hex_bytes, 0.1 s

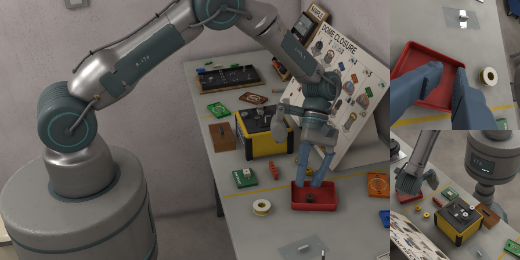R 191 751 902, -29 74 -60, -95 -26 14, 20. Camera 806, -6 53 84, 99 10 0

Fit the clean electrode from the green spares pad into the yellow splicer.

7599097CD83870277AC86
